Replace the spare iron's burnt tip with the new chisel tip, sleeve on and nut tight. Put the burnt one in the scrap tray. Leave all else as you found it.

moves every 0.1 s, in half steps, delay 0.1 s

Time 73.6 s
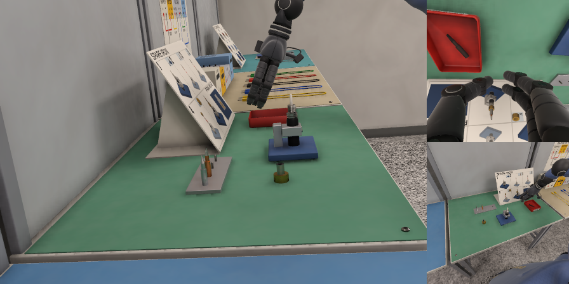C515 R519562574460591493493489401019t500479677i515520678m485520678e632472658

R464484397498500486500e401448434
R464486397498500486500e405458431
R467486400498498488500e411468432
R467486400498498488500e415472429
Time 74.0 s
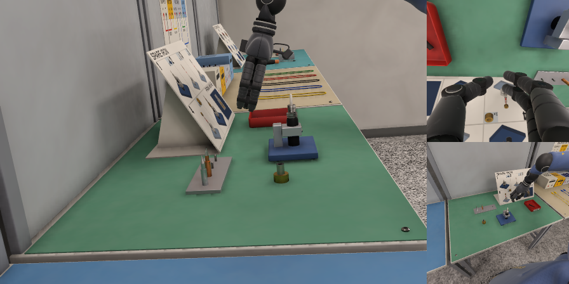C515 R511560553469595492492489401019t500479677i515520678m485520678e610460643

R466488398498498488500e414474425
R466490396498498488500e414482421
R464490399498500488500e420486422
R464492399498500488500e421490418
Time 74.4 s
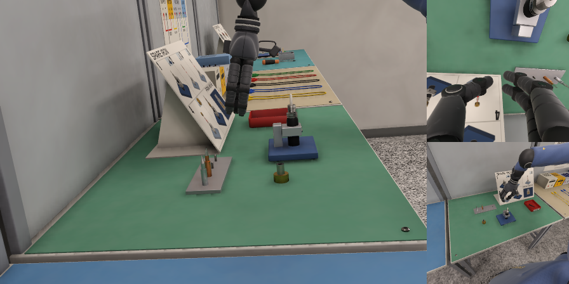C515 R504557532478597491492489401019t500479677i515520678m485520678e591453626

R466494398498498488500e425494417
R466496398498498488500e427498415
R464498397498500488500e428502413
R465500400498500488500e432506412
